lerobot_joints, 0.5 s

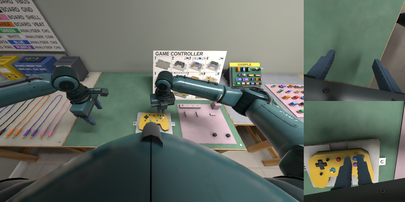R joints 64 24 -79 102 66 -95 68, 406 -51 69, 0 0 -100, 12 -99 0, 12. L joints 74 67 -84 128 80 -87 -31, 349 257 127, 0 0 -100, -100 2 0, 74. Torso joints 418. Base. Head 0 52. Camera 105 0 535, 62 0 -78, -1 -100 0
{"right_j1.pos": 63.6, "right_j2.pos": 23.7, "right_j3.pos": -79.3, "right_j4.pos": 102.1, "right_j5.pos": 66.4, "right_j6.pos": -94.6, "right_j7.pos": 68.2, "right_grip.pos": 11, "left_j1.pos": 74.2, "left_j2.pos": 67.2, "left_j3.pos": -83.6, "left_j4.pos": 127.8, "left_j5.pos": 80.0, "left_j6.pos": -87.2, "left_j7.pos": -30.5, "left_grip.pos": 68, "t1.pos": 417.7, "forward.pos": 0.0, "left.pos": 0.0, "turn_left.pos": 0.0, "pan.pos": -0.3, "tilt.pos": 51.6}

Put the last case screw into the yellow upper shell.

{"right_j1.pos": 66.8, "right_j2.pos": 37.6, "right_j3.pos": -77.7, "right_j4.pos": 98.7, "right_j5.pos": 71.7, "right_j6.pos": -90.7, "right_j7.pos": 40.8, "right_grip.pos": 15, "left_j1.pos": 74.2, "left_j2.pos": 67.2, "left_j3.pos": -83.6, "left_j4.pos": 127.8, "left_j5.pos": 80.0, "left_j6.pos": -87.1, "left_j7.pos": -30.6, "left_grip.pos": 68, "t1.pos": 417.9, "forward.pos": 0.1, "left.pos": 0.0, "turn_left.pos": 0.0, "pan.pos": -0.4, "tilt.pos": 51.6}
